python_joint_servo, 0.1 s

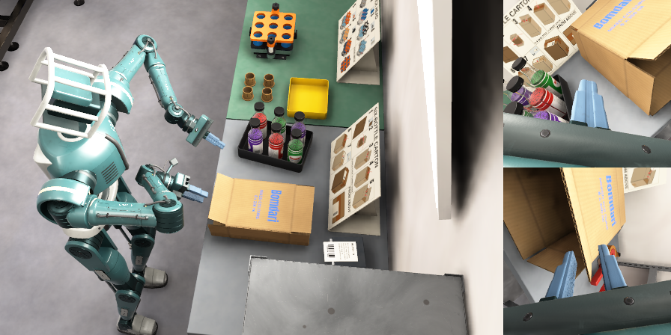R joints 94 3 -120 127 28 -104 41, 400 -2 1047, 87 0 -50, 50 1 87, 30. L joints 41 80 -72 139 -8 -40 39, 436 221 1060, 86 -31 -40, -51 -58 -64, 0. Torso joints 499. Base. Camera 723 -1049 2703, -8 58 -81, 99 11 -2
right.servo_j([1.644, 0.058, -2.096, 2.214, 0.490, -1.808, 0.712])
right.gripper.move(0.030)
left.servo_j([0.716, 1.396, -1.264, 2.424, -0.144, -0.703, 0.680])
left.gripper.move(0.000)
torso.move(0.499)
base.move(0.000, 0.000, 0.000)

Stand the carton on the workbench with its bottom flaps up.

right.servo_j([1.607, 0.036, -2.143, 2.121, 0.437, -1.790, 0.722])
right.gripper.move(0.024)
